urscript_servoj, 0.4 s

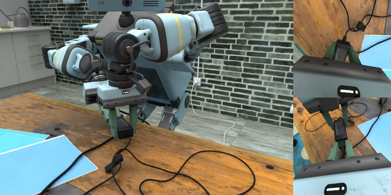R joints 123 -8 -88 72 -122 40 34, 589 268 853, 43 72 -55, 86 -52 -1, 22. L joints -25 141 53 72 116 -80 83, 634 344 849, 1 1 -100, 86 -51 1, 39. Torso joints 246. Camera 1104 726 1138, -79 -52 -32, -55 84 -1
servoj([2.1509, -0.1327, -1.5412, 1.2649, -2.1236, 0.6900, 0.6016]) # right
rq_move(205) # right
servoj([-0.4372, 2.4675, 0.9169, 1.2592, 2.0282, -1.3891, 1.4567]) # left
rq_move(164) # left
set_torso([0.246])

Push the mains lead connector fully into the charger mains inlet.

servoj([2.1567, -0.1237, -1.5404, 1.2884, -2.1286, 0.7163, 0.6195]) # right
rq_move(255) # right
servoj([-0.4441, 2.4695, 0.9227, 1.2406, 2.0433, -1.4001, 1.4374]) # left
rq_move(186) # left
